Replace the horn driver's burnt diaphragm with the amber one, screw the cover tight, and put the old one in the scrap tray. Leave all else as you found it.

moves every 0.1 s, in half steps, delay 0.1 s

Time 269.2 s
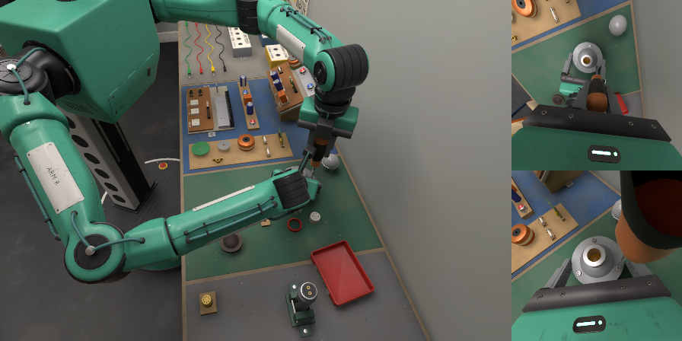C552 R533660371523571567594500467098e433621300 L539622360500600500594500467029e502578446

L498502504500546500500e495500492
L498502504500588500500
L498502504500608500500
L498502504500612500500
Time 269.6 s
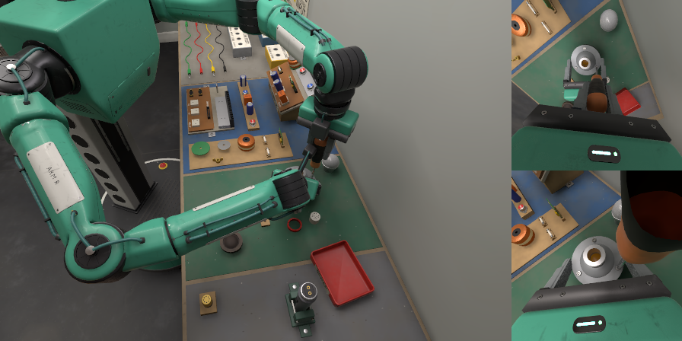C552 R533660371523571566594500467098e433621300 L539623360500600500572500431029e502578446

L498502504500612502500e495502490
L500502504500614502500
L498502504500614500500
L498502504500612500500
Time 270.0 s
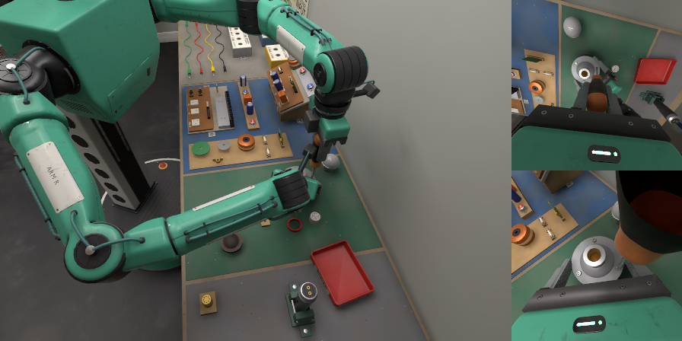C552 R533660371523571567594500467098e433621300 L539623360500600500509500400029e502578446

L498502504500612500500e497504490
L498502504502614500500
L498502504502614500500
L498502504500614502500e495504488
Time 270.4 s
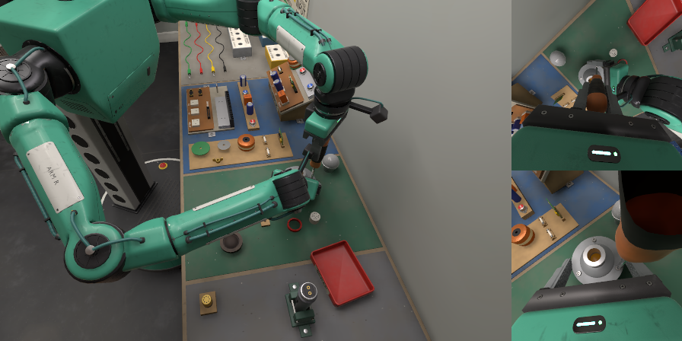C552 R533660371523571567594500467098e433621300 L539623360500600500433500426029e502578446

L498502504500616502500
L498502504500616500500
L496502504500616500500e497500490
L498502504500610500500
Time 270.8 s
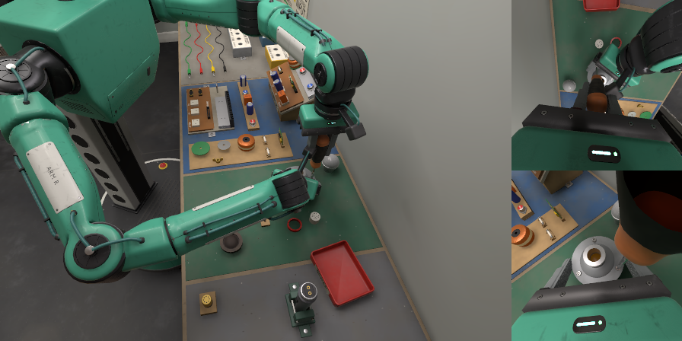C552 R533660371524571566594500466098e433621300 L539623360500600499400500498029e502579446

L498502504502572500500
L498502504502532500500
hold
hold
